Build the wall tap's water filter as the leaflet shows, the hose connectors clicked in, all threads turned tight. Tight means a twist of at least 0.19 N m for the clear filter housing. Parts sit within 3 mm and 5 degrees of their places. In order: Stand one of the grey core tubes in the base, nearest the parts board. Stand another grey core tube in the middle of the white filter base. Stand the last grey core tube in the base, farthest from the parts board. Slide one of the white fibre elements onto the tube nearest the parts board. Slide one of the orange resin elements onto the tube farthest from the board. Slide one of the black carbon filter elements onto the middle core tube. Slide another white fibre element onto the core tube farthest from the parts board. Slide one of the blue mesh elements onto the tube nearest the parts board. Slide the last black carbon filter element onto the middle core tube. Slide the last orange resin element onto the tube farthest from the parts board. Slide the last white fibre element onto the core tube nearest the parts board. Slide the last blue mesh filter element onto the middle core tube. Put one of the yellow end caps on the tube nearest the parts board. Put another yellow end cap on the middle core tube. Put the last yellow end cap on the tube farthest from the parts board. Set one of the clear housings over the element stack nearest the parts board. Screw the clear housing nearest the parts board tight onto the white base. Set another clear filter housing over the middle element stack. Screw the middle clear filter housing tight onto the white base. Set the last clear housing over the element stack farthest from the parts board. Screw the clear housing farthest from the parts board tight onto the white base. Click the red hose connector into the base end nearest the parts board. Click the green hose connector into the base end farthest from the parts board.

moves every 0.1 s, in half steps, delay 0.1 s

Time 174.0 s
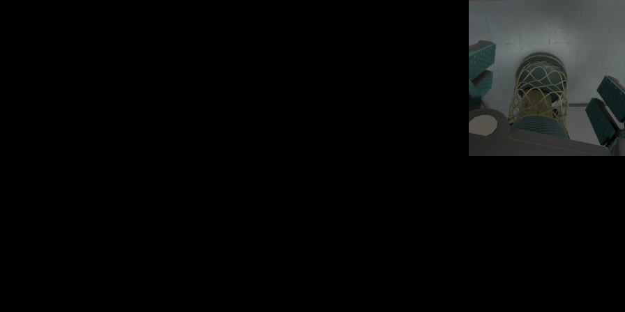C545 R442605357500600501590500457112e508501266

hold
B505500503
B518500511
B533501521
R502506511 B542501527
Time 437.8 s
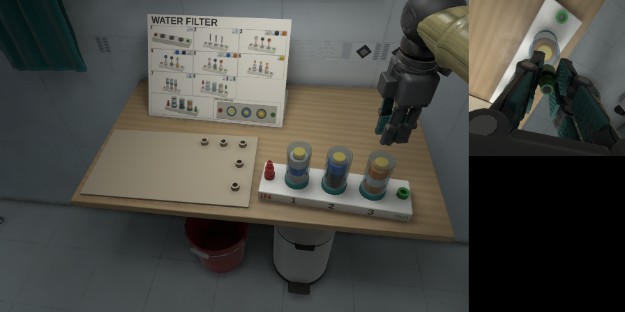C545 R576622387500600501509501400018e594571267

R568568491e513534484
R540592495e513538494
R519602500e511536498
R504600499e509536503
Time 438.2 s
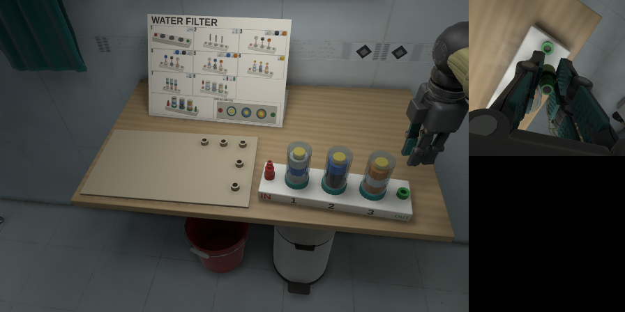C545 R587641386500600501509501400018e597578265

R497582499
R497562499
R497532499
R497508499
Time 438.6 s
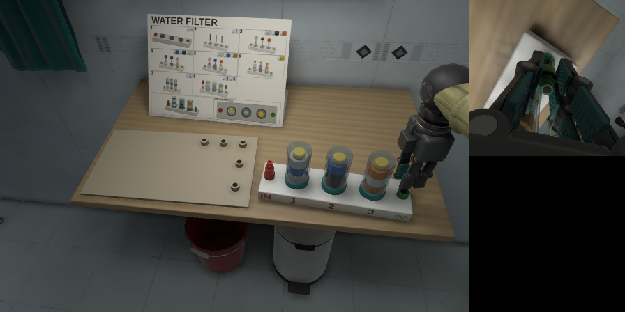C545 R587655386500600501509501400017e598582265

hold
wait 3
R498498501
hold
hold
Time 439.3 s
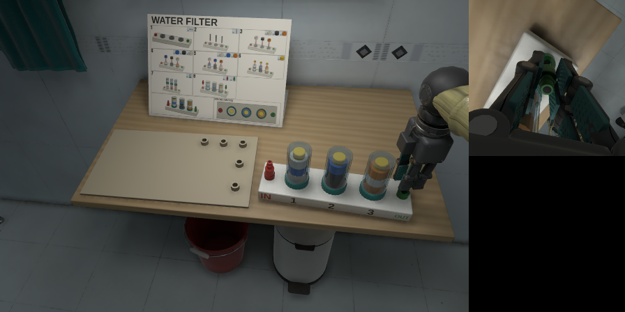C545 R587655386500600501509501400017e598582265

R497498499
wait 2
R499506503
R499512503
R500514500
R500512500
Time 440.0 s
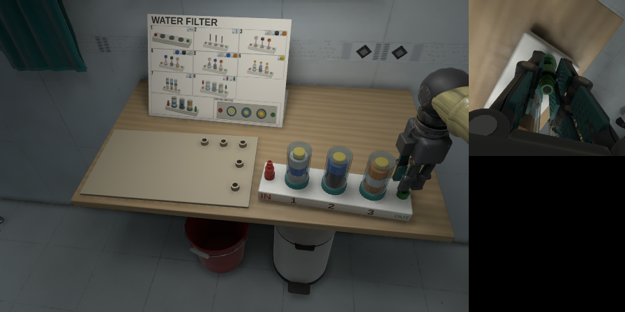C545 R587656386500600501509501400017e598583266

R498510501
R497508499
R497506499
hold
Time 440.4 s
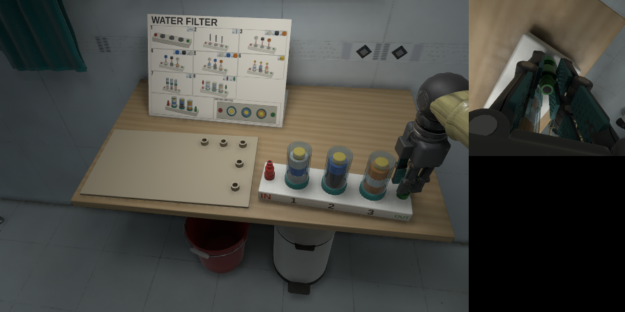C545 R587658386501600501509501400018e598583266

hold
R498498501
R498498501
R498506501
R498516501
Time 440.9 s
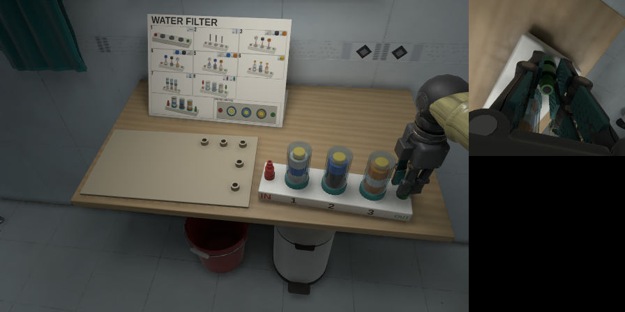C545 R587659386501600501509501400017e598583266

R498522501
R498522501e502514503
R498528501
R498532501
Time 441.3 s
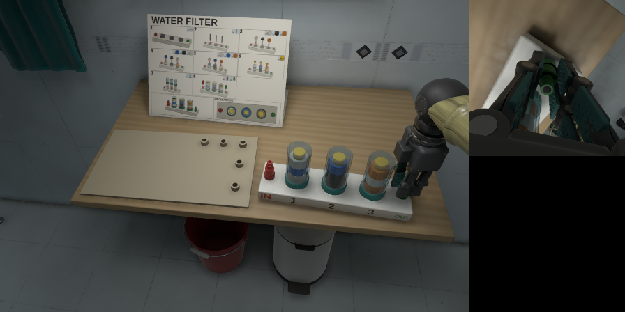C545 R587661386501600501509501400017e598585266

hold
hold
R498520501
R498508501
R498500501
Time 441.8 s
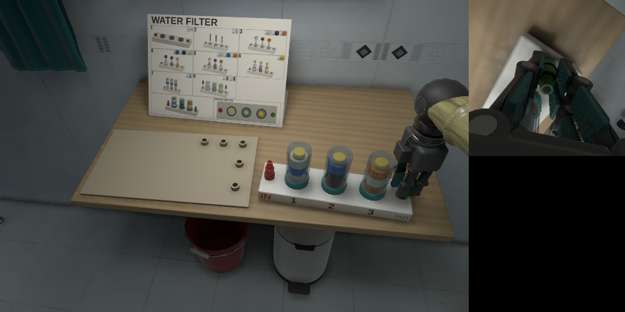C545 R587661386501600501509501400017e598584266

R498494501
R497492502
hold
hold
R497492502500500500516
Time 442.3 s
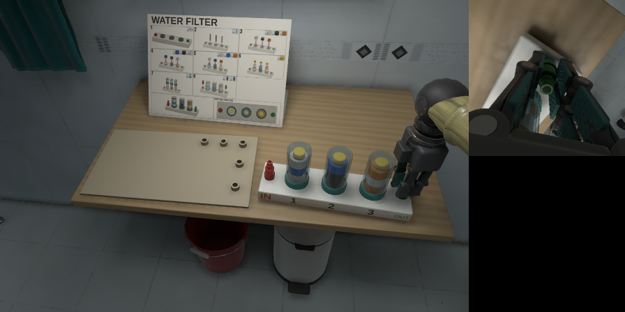C545 R588661386501600501509501400017e598584266

hold
hold
hold
R500488500498500501526
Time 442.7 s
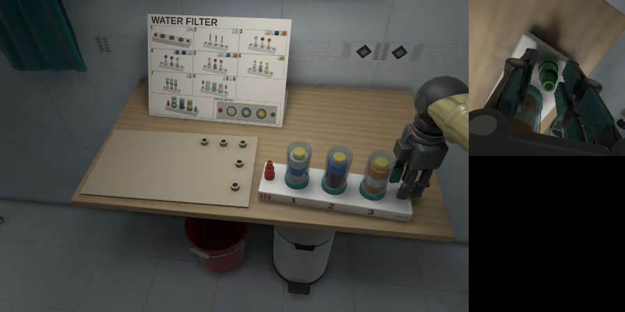C545 R587660386501600501509501400034e598584266

R500466500
R498442497e499488491
R497424492e498482487
R497414485e499478479
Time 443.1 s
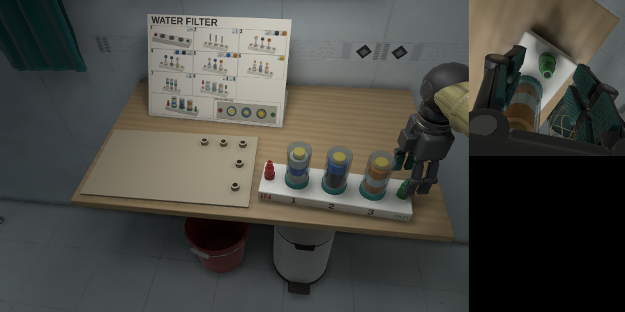C545 R587649386500600501509501400060e597581264

R495410474e499476472
R492414462e501480461
R491418446e503488450
R490430437
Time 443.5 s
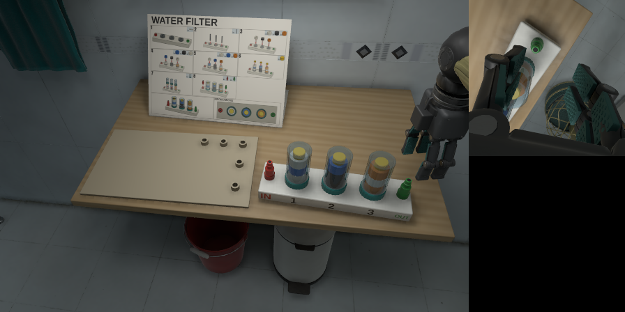C545 R586630377500600501509501400060e598577256

R490444430500500500500
R489462436
R491482446
R494496466
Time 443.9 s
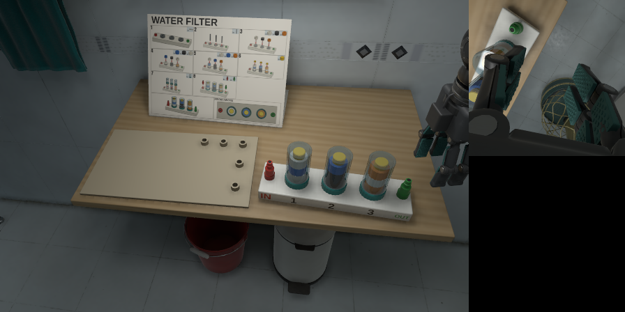C545 R584621363501600502509502400060e599578243

hold
hold
R497500499
hold
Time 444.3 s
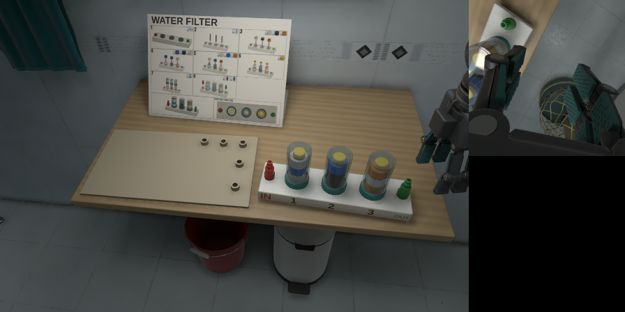C545 R584621362500600501509501400060e599579241

hold
R498500501
hold
hold
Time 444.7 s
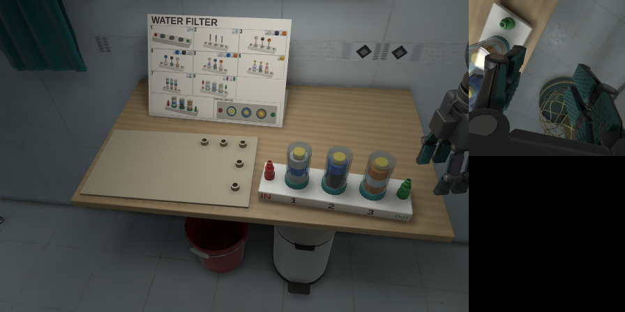C545 R584621361500600501509501400060e599579241

hold
hold
hold
hold
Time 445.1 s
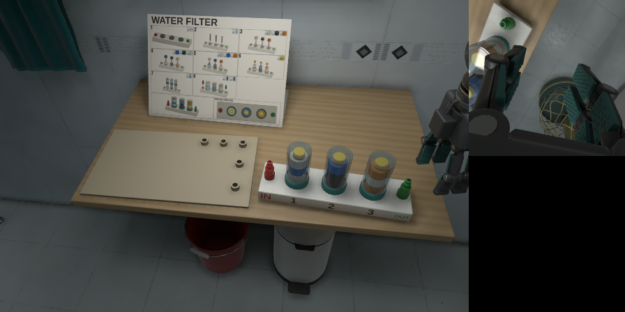C545 R584621361500600501509501400060e599579241

hold
hold
hold
hold
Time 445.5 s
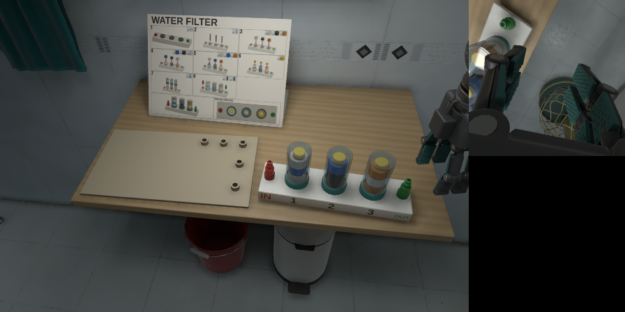C545 R584621361500600501509501400060e599579241

done
